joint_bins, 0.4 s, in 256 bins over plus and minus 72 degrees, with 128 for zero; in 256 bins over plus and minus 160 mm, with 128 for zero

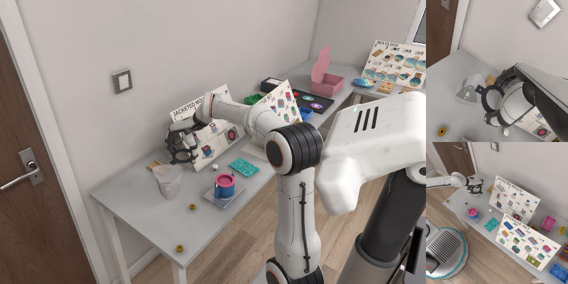R joints 28 8 99 12 47 -52, 637 -213 179, 2 0 -100, 100 -3 2, 83, tips 21 13 177, 34 117 178, 9 118 178, -14 61 80, -31 60 72. Torso joints 368. Base. Camera -31 475 879, 50 -66 -56, -80 -61 1

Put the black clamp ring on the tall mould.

147 114 149 142 131 98 128 128 128 128 128 128 128 128 128 128 128 128 128 128 128 128 128 128 128 128
